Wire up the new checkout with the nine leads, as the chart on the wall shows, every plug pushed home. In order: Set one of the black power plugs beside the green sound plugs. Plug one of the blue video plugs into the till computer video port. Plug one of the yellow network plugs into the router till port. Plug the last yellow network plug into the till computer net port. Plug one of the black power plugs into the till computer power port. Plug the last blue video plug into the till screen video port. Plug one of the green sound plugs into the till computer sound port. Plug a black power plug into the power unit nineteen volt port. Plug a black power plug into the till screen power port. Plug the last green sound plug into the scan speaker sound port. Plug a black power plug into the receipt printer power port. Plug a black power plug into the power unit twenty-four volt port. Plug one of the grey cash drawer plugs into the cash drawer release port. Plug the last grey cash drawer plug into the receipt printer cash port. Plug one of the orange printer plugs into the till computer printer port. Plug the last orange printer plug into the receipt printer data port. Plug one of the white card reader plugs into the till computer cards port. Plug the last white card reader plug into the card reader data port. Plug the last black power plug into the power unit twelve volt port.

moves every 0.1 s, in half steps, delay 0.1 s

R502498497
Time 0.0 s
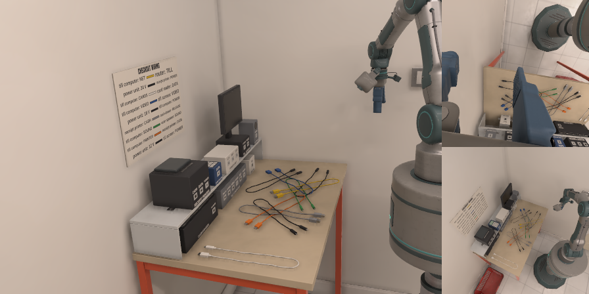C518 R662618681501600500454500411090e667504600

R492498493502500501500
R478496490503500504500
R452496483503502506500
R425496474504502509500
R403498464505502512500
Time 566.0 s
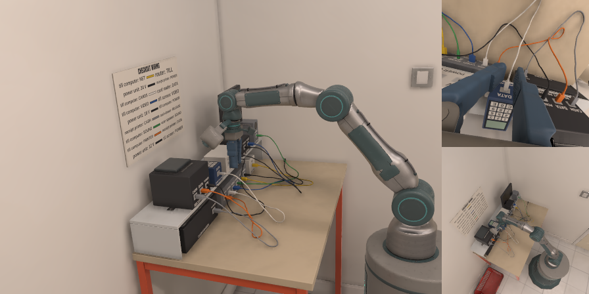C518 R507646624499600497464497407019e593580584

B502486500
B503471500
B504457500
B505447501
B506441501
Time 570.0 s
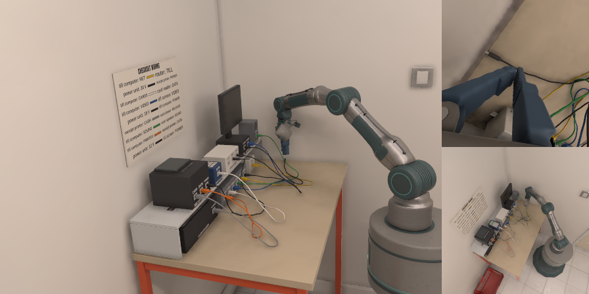C518 R571682747501600500506500400002e622600668

hold
R499498497
hold
hold
R501504498500500500495
R501512498
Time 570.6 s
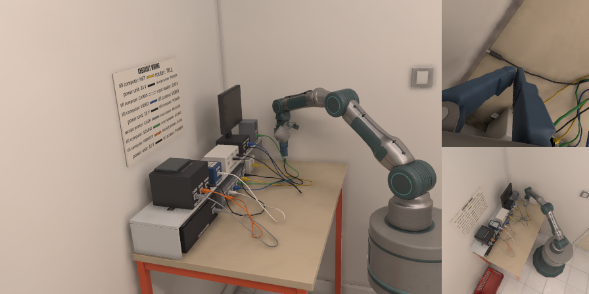C518 R571684747501600500506500400001e621601668

R499524497
R499532497
R499536497
R499532497
R499524497
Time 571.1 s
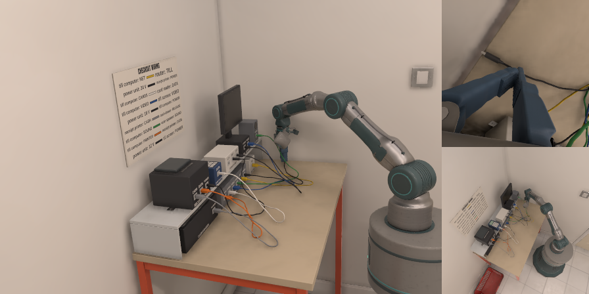C518 R570692747501600500506500400000e620603669

R502516497
R502508497
R501504498
hold
hold
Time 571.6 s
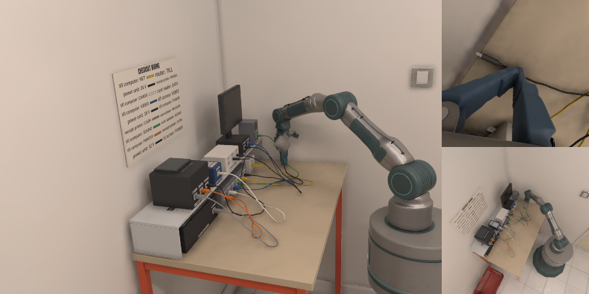C518 R570694747501600500506500400000e620604670

R502502497
R506502494500498500500
R514502487500492500500
R526502478500486500500
R538502469500482500500
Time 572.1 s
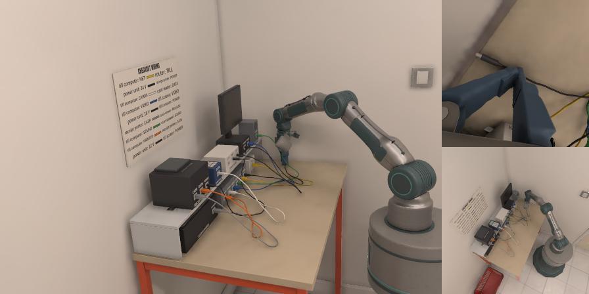C518 R572694745500600500512500401000e621601668

R543502464500480500500
R545502461498478499500
R543502460498478499500
R541502459498478499500
R542502457498476499500
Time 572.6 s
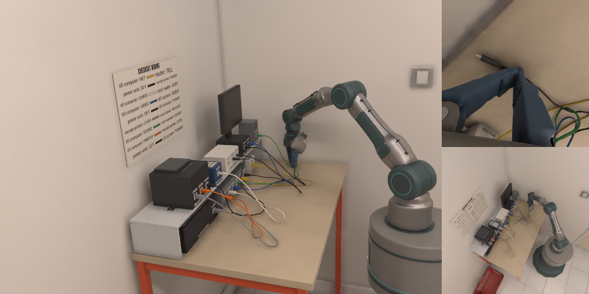C518 R583694736500600500530500405000e628590662

R540502456499476497500
R541502454499476497500
R540502453498478499500
R538502452498478499500
R536502451498480499500
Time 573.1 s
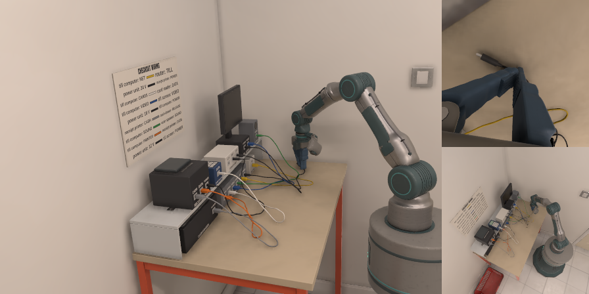C518 R593694724500600500551500414000e634582654

R535502449498480499500
R534502448498482499500
R531502449499482497500
R527502456499484497500
R520502463498488499500
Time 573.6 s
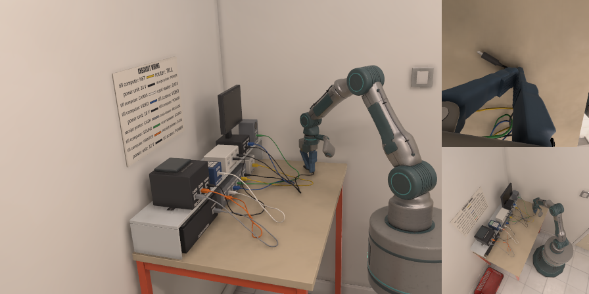C518 R600694714500600501563500422000e638575646

R514502476
R508502486498498499500
R504502493
hold
hold
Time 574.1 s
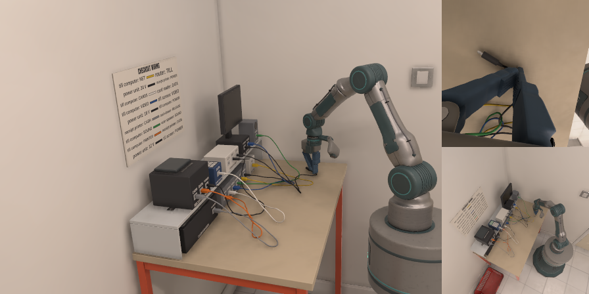C518 R601694711500600500565500424000e640574645

R503494495
R503482495500500500534
R502464497500504500500
R501452498498510499500
R501456503495524497500
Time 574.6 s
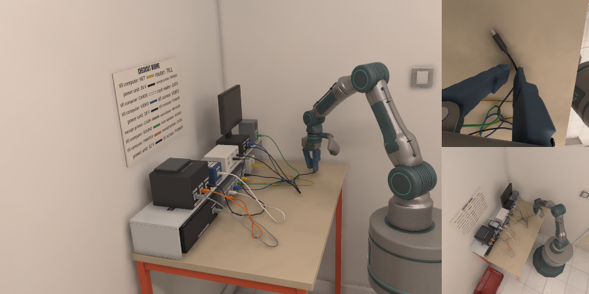C518 R601688711501600500563499422034e641572642

R502466505493540496500
R501478507490554494500
R501486507488562493500
R501492507487564495500
R501492507488566498500
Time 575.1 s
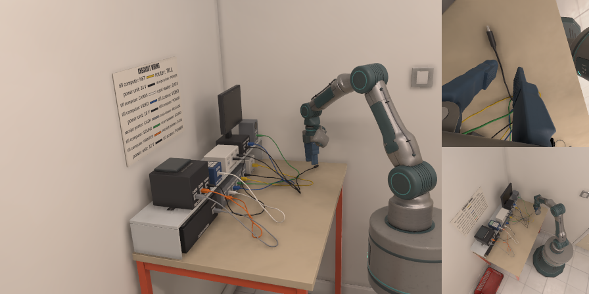C518 R601683714502599488513488402034e640575647

R499490506487566499500
R496490507487566502500
R498490508486566504500
R498490508488564505500
R497490510487564507500
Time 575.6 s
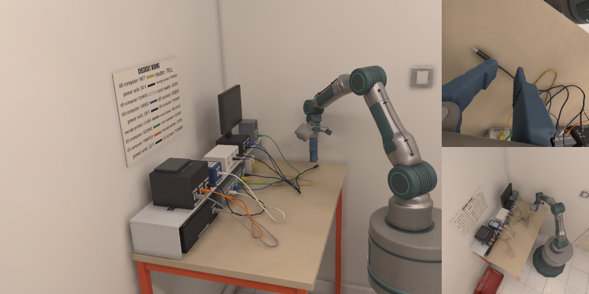C518 R601681716491597479461477411034e642577652

R495490509489566508500
R494490510490566510500
R494488510491566511500
R496490511493566512500
R496490511493564512500
